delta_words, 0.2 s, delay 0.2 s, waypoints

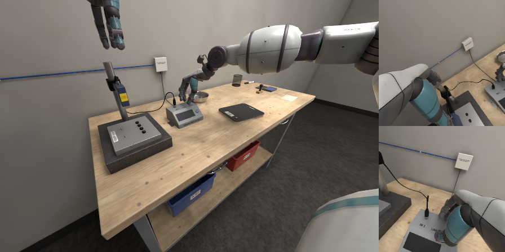R -18 253 635, -28 94 -21, -58 0 81, 36, tips 22 30 153, 30 86 154, 6 86 154. L -223 0 452, 0 100 0, 59 0 -81, 119, tips 21 14 152, 30 -130 154, 6 -130 154. Camera 360, 0 55 83, 100 0 0

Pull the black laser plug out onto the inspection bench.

R left 29 up 9 away 1 tipnear 9 tipleft 12 close 1t500500499i500500500m500500500 L right 0
